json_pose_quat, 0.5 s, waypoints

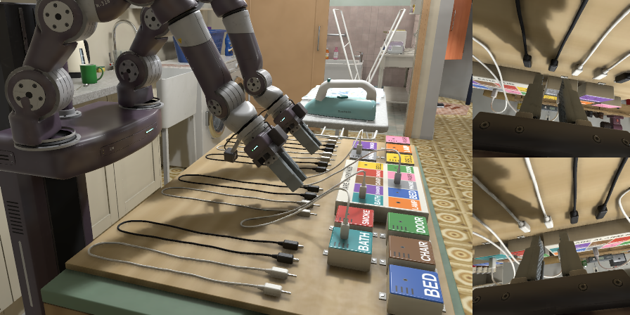R 569 -66 67, 71 -3 -71, 4 100 0, 26. L 568 190 66, 70 -1 -71, 1 100 0, 26. Base. Camera 701 -860 390, -30 90 -32, 95 32 0
{"right": {"position": [0.569, -0.066, 0.067], "rotation": [0.383, 0.017, 0.924, -0.009], "gripper": 0.026}, "left": {"position": [0.568, 0.190, 0.066], "rotation": [0.381, 0.004, 0.924, -0.004], "gripper": 0.026}, "base": [0.000, 0.000, 0.000]}

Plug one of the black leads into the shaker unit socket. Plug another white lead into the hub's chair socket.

{"right": {"position": [0.585, -0.066, 0.029], "rotation": [0.382, 0.024, 0.924, -0.012]}, "left": {"position": [0.583, 0.190, 0.029], "rotation": [0.381, 0.013, 0.924, -0.008]}}
